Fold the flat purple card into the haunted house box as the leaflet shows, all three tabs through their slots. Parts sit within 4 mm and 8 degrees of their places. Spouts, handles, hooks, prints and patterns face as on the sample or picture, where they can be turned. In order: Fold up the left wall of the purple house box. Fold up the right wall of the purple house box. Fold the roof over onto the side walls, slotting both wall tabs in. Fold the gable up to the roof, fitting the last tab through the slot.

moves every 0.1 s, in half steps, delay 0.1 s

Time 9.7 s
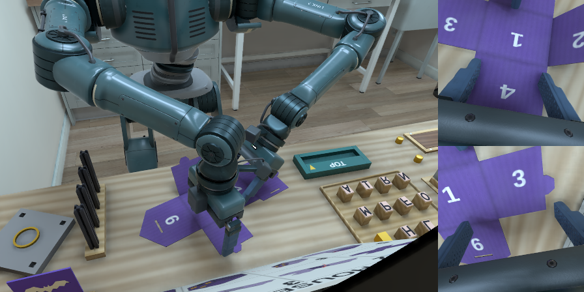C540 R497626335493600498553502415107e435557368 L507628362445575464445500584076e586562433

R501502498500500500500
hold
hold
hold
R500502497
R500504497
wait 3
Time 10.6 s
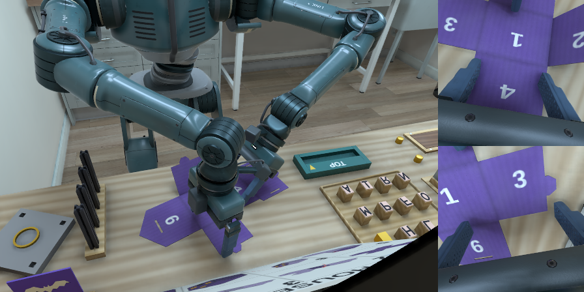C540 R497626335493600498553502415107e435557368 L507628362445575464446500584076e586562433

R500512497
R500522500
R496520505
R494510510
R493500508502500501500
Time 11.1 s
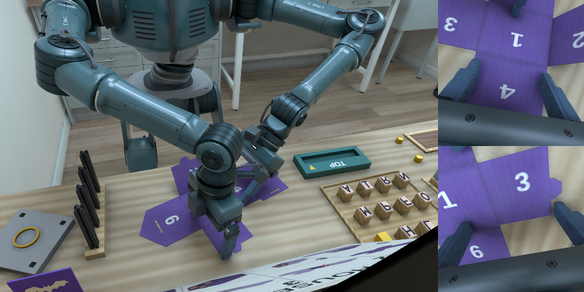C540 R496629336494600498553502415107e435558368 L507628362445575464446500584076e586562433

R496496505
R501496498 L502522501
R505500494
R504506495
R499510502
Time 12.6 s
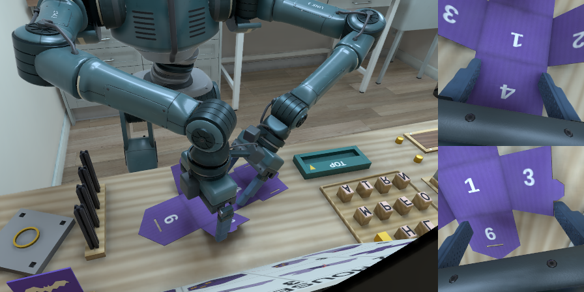C540 R494618340495600506553508416108e429553366 L506628362444575465447500585076e586562433

R477476536518500510500
R470490543510500506500
R468496546e454482492
R469500547
R472504542
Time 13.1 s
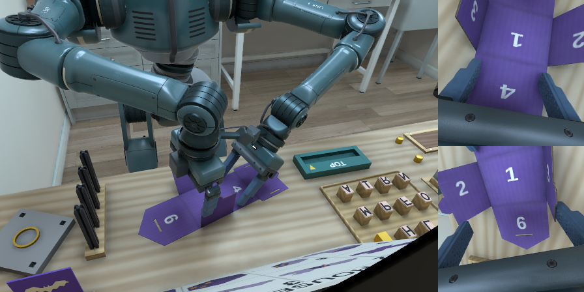C540 R487613351489598517552520417107e424550365 L506628362444575465447500585076e586562433

R477506533501500498500
R487510521494500495500
R495514509485500490500
R499516502478500486500
R501516496479500484500
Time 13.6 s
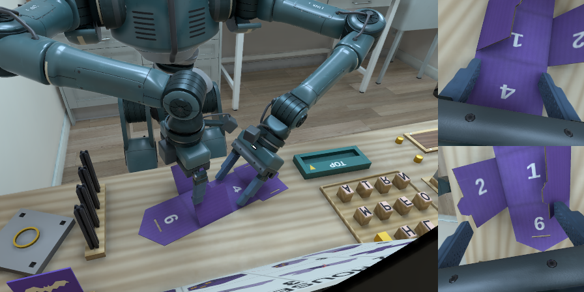C540 R482616358495599509553511416107e414548364 L506628362444575465447500585076e586562433

R508512488496502478500
R513508482512502471500
R515506473519500469500
R518508470521500470500
R520514475521500470500
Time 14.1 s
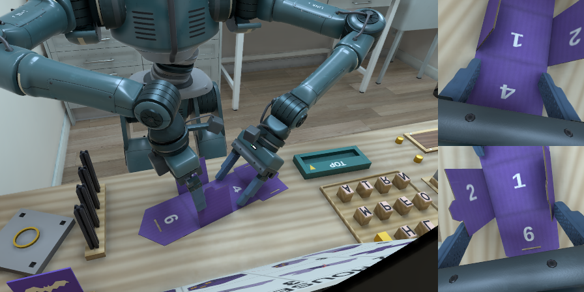C540 R485618354519597512553500415107e404553364 L506628362444575465447500585076e586562433

R517520480519500469500
R512524489519500469500
R505524497521500470500
R504524501521500470500 L502522501508498491500
R506524502518500470500 L503522500512498484500
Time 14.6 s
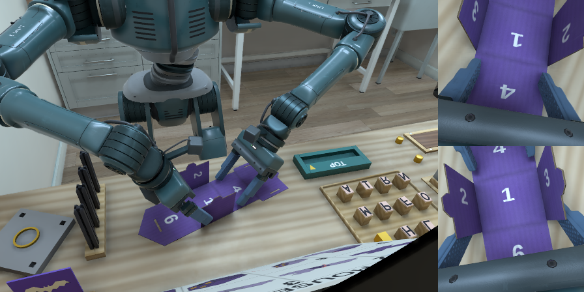C540 R488623350545584529554501416107e397566366 L506628362445576465447500585076e586562433

R504520501511500481500 L503522500514496481500
R501516498 L503522500516496479500
R503514500 L503520500516498479500
R501512498 L503518500516498479500
R501510498 L503510500515498476500
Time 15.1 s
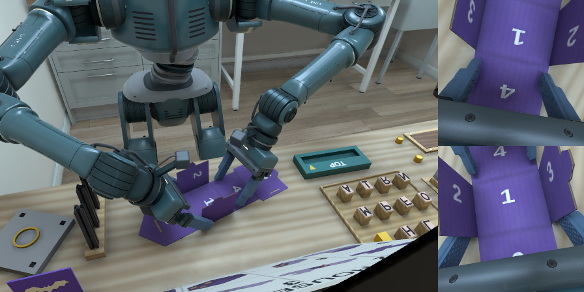C540 R489628351555576535554500416107e395573368 L506629362459587474446500584076e582557426

L507500501517498475497
R500504500 L525486514518500476500
R500504500500500500497 L544474528515500476497
L564478542514500478500e516458522
R500504500500500503497 L580488551514500478497e522470530
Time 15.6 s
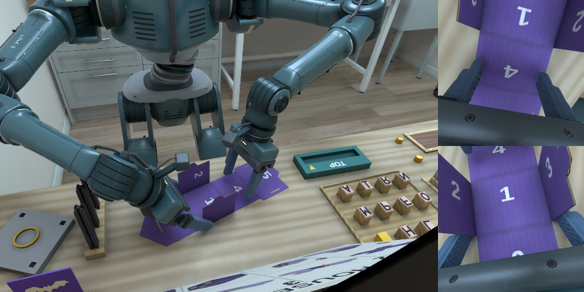C540 R489628351555576535554500416104e395574368 L513625366480597487446500584070e577550421

L585498555516500479500e528480538
R500504500500500500497 L583506554514500481497
L576514550513500482500
L564516542512500484497
L537510524506502490500
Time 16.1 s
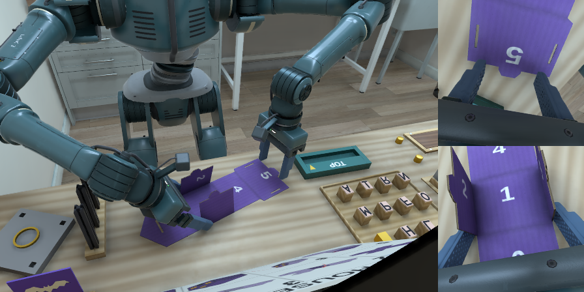C540 R489628351555576535554500416100e395574368 L535626381498600500445499584061e585545431

L512504508502500494500
hold
L498500499500500500500
hold
L498502499
L498512496
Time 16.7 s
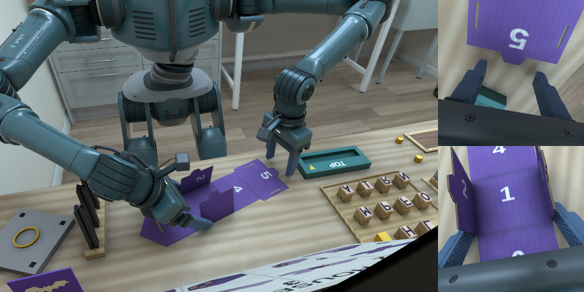C540 R489628351555576535554500416100e395574368 L538627383502600502446500584061e586545433

L495522493
L489518491
L487508491
L488500492
L493494496
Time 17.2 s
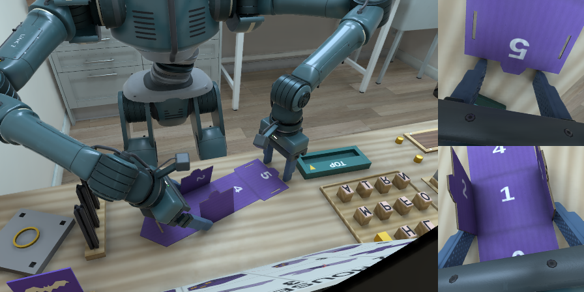C540 R489628351555576535554500416100e395574368 L536630381502600502445500584061e584547430

L500494500
L506500502
L504506501
L498508499
L493502496
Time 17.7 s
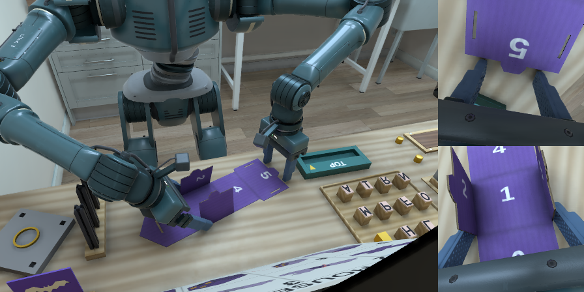C540 R489628350555576535554500416100e395574368 L536630381502600502446500584061e585547430

L491498495
L494488495
L494478495
L494464495
L492454493e499474504
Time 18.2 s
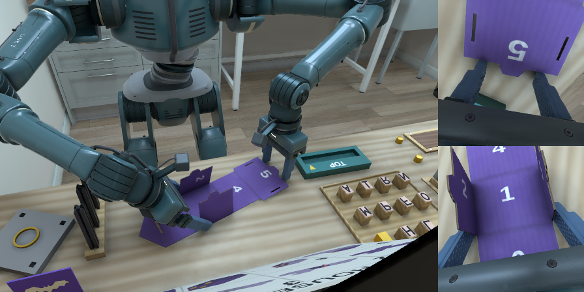C540 R488628350555576534554500416100e395574368 L536628381502600502446500584061e584546429

L485444490e496468502
L481438486e491470495
L472434481e486470488
L466434475499500502500e480468483
L457438470496500505500
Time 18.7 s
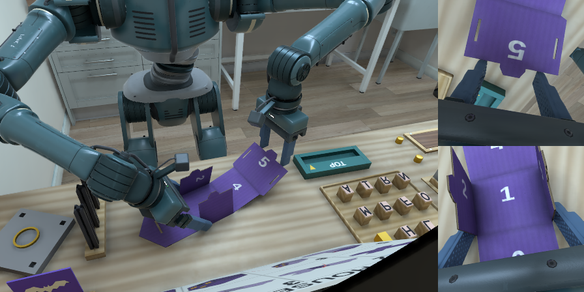C540 R488628350555576534553500416100e395574368 L531612378502600502446499584061e582538428

L449444464495500509500
L442456460492500515500
L435464456489500519500
L432476454486500519500
L430488452486498522500
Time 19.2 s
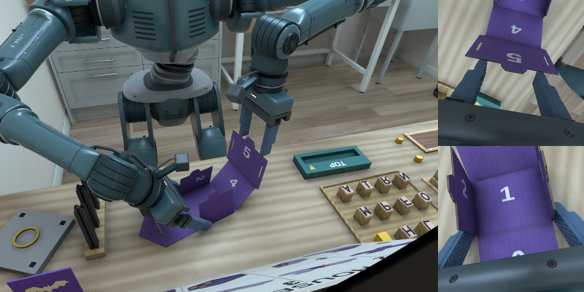C540 R489628350555576534553500415100e395574368 L516598368491600495446499584061e575534422

L433500455486500522500
L438508459486500519500
L447522464488500516500e482516479
L458534472492500512500
L472538481496500507500
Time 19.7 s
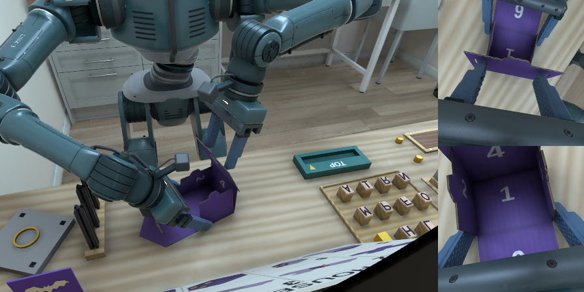C540 R489628350555576534554500416100e395574368 L499599357473595483446499584061e570538415

L482538490
L490530494
L494522495
L497518497
L500514500
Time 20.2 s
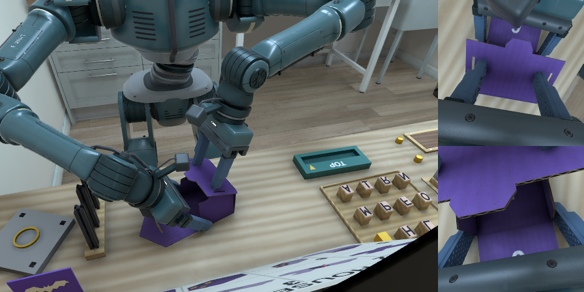C540 R489628350555576534554500416100e395574368 L493607353470594482446499584061e566543411

L502508501
L500504500
hold
hold
R500502503502500501506
R500496503 L500502500
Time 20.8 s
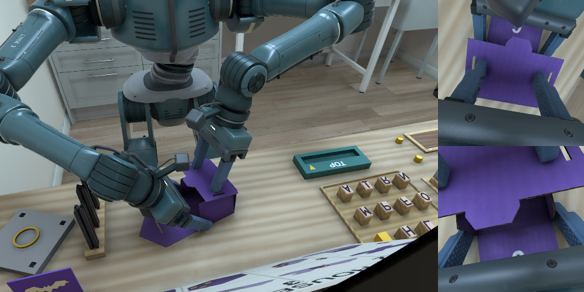C540 R488628351555576535554500416104e395574368 L493609353471594481446500584061e566543411

R498480499
R497464495500500500500
R494458495 L500502500500500500500
R495462496500500500497 L500500500
R497476497500500500496 L502496501
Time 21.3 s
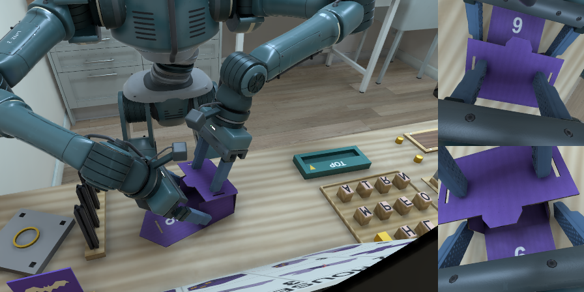C540 R488620350555576535553500415103e393570367 L493609353471594481446500584061e566543411

R498490499 L502494501
R498496499500500500497 L502494501
hold
R500500500500500500497
hold
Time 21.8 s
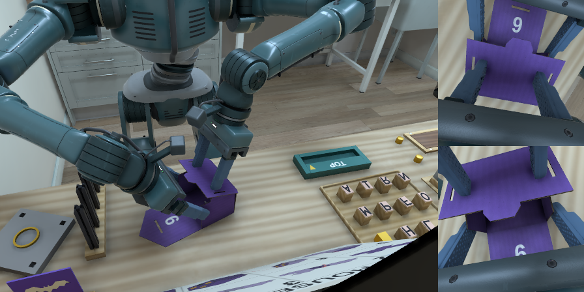C540 R487618350555576535553500415096e393569367 L494608354470594482446499584061e567543412

hold
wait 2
R500500503
R500500503500500500503
hold
hold
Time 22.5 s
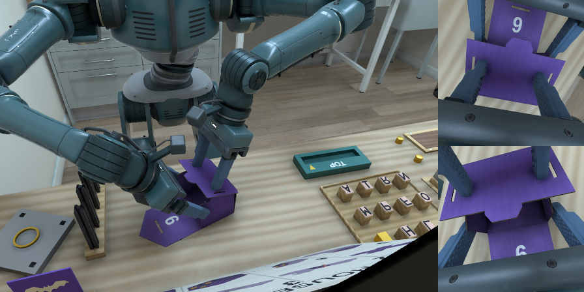C540 R487618350555576535553500415099e392569367 L494608354470594482446499584061e567543412

R500500500500500500497
hold
hold
R501502498500500500506
hold
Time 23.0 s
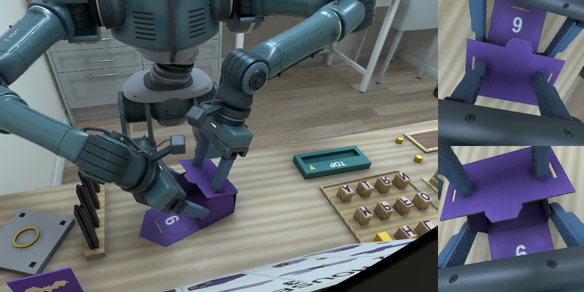C540 R487618350555576534553500415096e392569367 L494608354470594482446499584061e567543412

hold
L498502499
L497508497
L497512497
hold
